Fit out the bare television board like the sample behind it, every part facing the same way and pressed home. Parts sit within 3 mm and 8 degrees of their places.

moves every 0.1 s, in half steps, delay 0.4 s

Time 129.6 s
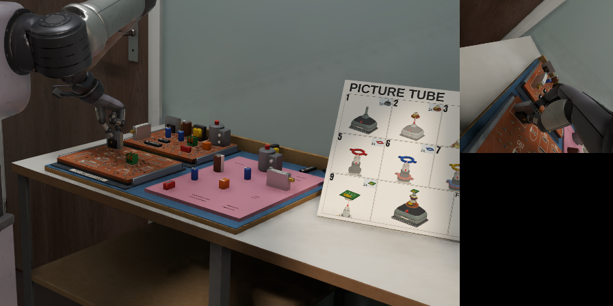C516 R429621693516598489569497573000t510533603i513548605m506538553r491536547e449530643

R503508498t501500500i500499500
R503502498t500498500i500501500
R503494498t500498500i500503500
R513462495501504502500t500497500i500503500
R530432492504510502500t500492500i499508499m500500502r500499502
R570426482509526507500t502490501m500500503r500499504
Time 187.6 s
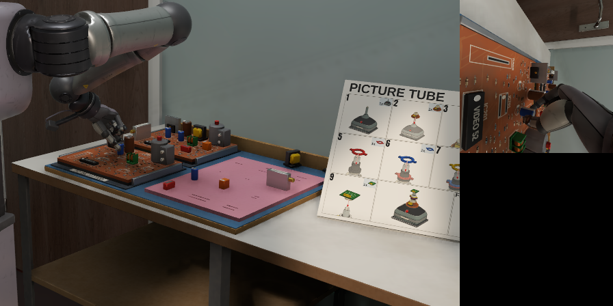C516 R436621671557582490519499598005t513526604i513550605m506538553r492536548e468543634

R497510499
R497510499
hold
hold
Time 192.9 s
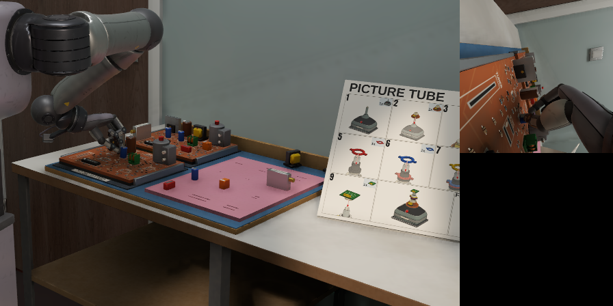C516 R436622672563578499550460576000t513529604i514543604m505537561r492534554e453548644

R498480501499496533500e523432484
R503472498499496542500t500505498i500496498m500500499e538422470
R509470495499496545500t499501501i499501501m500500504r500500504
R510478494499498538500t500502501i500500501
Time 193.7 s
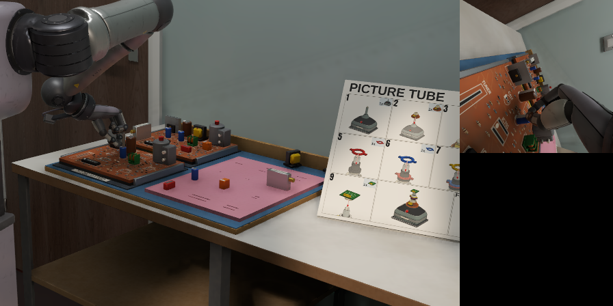C516 R435619672544590500556472578000t513533603i514542604m505537558r492534552e460536639

R499498498500500504500t501510497i501492497
R505498497499498514500t500505499i499499500m500500497
R510496497499498526500t501507498i501497499m500500498r500500498
R513498495499498533500t501506498r500501498
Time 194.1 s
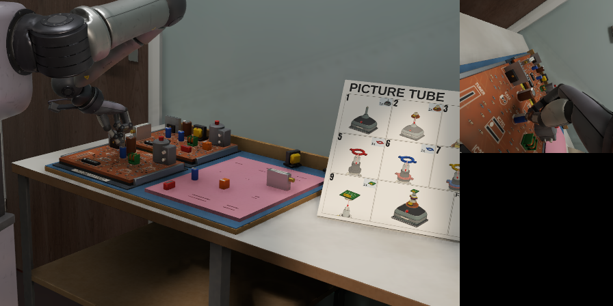C516 R436617672531595500559481579000t513533605i514542605m505537562r492534555e465533635

R511498496500498535500m500500499
R509502495501496534500
R507502496500498528500
R503502498500498516500
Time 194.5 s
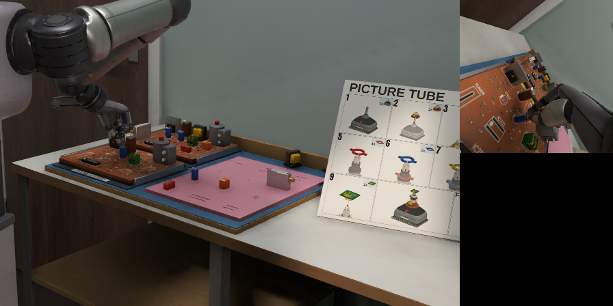C516 R436617671524597500560485579000t512534605i514543605m505537558r492534552e469533631

R500500500500500507500
Rt501505498i501496498
hold
hold
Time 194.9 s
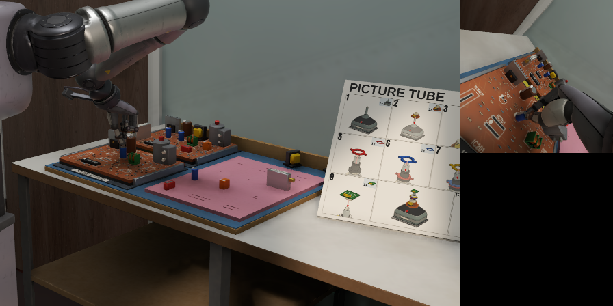C516 R438618671503600500560498580000t512535605i515543606m505537558r492535551e478533622

R499502498i500496499
R499506498t500504499i500496499
R497512499
R497514499
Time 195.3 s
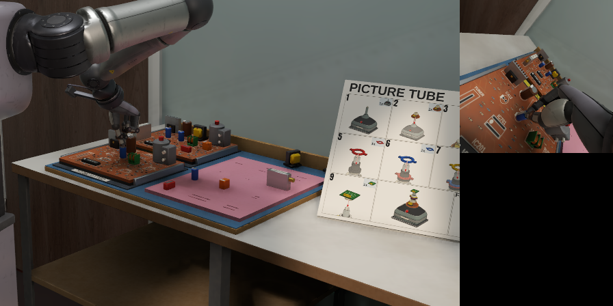C516 R438618671500600500560500580000t512535604i515543605m505537558r492535551e479533620

R497516499t501505498i500495498
R500522500t502516493i502484492
R500526500t504526487i505475486m500500499r500500499
R502528499t505528485i506473484m500500497r500500498
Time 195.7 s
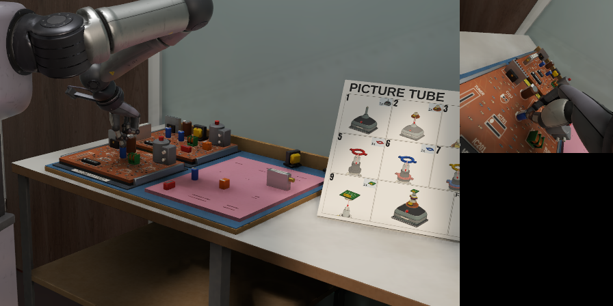C516 R438619671500600500560500580000t512535604i515544606m505537558r492535551e479533620

R503530498t506527486i506474485
R503530498r500500498
R507530500t508524488m500501498r500501498
R506528503t507518492i502489493
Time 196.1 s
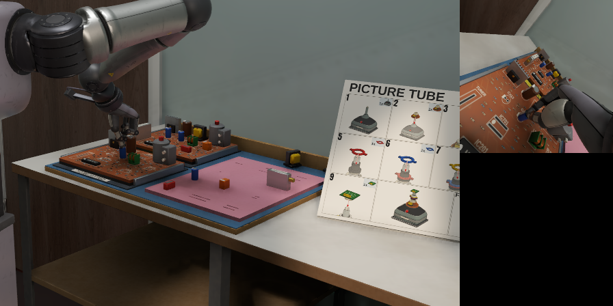C516 R437619671500600501560499580000t510536604i514542605m505537557r492535551e479534621

R504526502t507514494
Rt506500502i500502502
Rt506497503i499504502m501498501r500500501
Rt506502501i500498499
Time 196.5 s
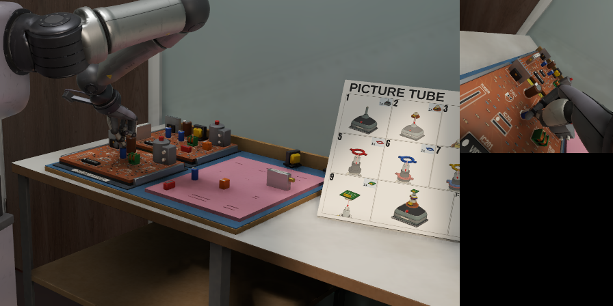C516 R437621670500600501560499580000t508548598i517527598m505538554r492535548e478535622

Rt506503500i502495497m500499499r500500499
Rt505497502i501500500m500501498r500501498
Rt504489505i499509504
Rt504487506i500511505m500498500r500500501
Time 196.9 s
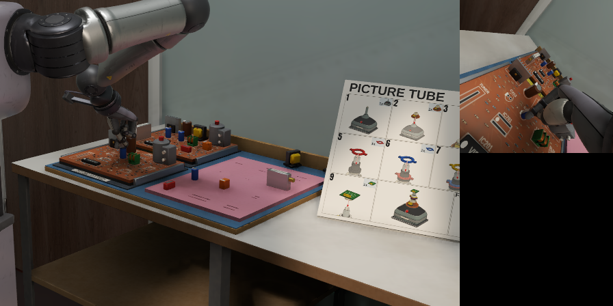C516 R437621670501600502560498580000t508550597i516530600m505540554r492536547e478535622

Rt504489506i499508503m500498501r500499503
R503516501t505487507i499509504r500498503
R504504500t504480508i498516505m500498503r500499504
R503498501t504473508i497524505m500498506r500499505
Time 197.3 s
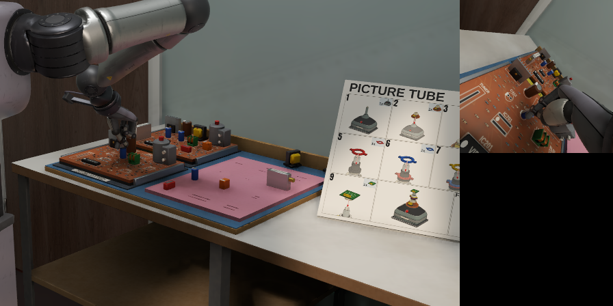C516 R437621670501600502560498580000t508551596i517531601m505541553r492537546e478535622

R502496499t504472507i497527505m500498505r500499505
R509478495t506471507i496530505m500500505r500499504
R525452488498500501500t505479505i497522505m500499504
R558432477t502492501i498511501m500500502
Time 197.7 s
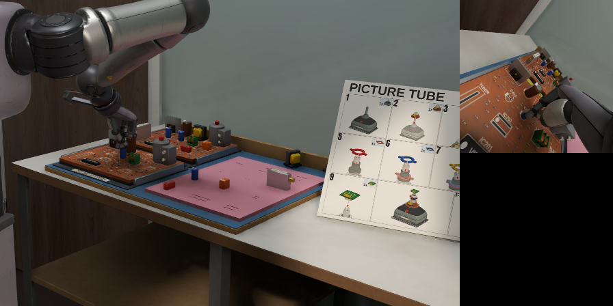C516 R437621670501600501560498580000t508550596i516531601m505539554r492535549e478535622

R595428460t500500499i499500500m500500501e563478363
R618440449498500501500t500502500e567506330
R625458445i500498500m500500501e554538324
R618474449e536566333
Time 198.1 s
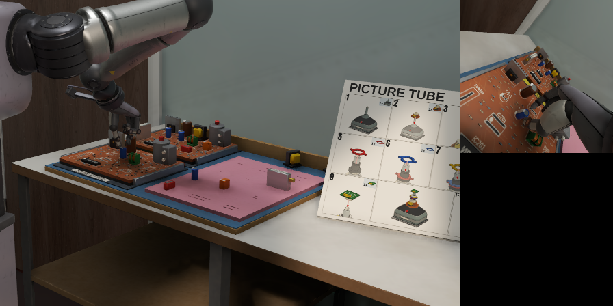C516 R439617670500600500560500580015t513520605i513559605m505537561r492534555e480532618

R610484454499502498500e518588350
R602490456
R596494458
R598498458
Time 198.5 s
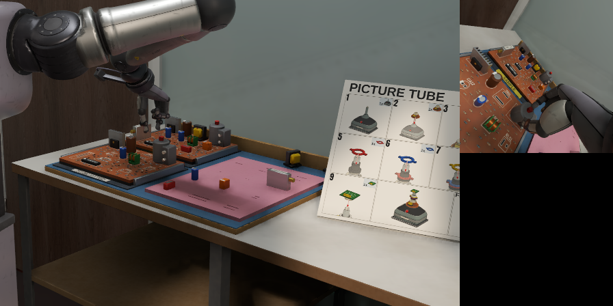C516 R459606662499600500560501580015t513520604i512559606m505537562r492534555e491531591

R606500456498500501500
R619504451
R630508444497502499500
R638516442
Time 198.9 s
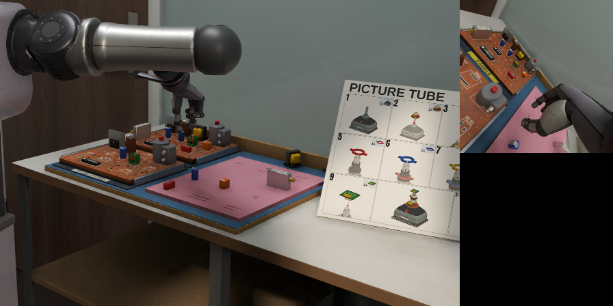C516 R476603654499600499561501579015t513521605i513559606m505537563r492534555e492549565

R641524440
R630536444
R610548454
R577550469499502498500
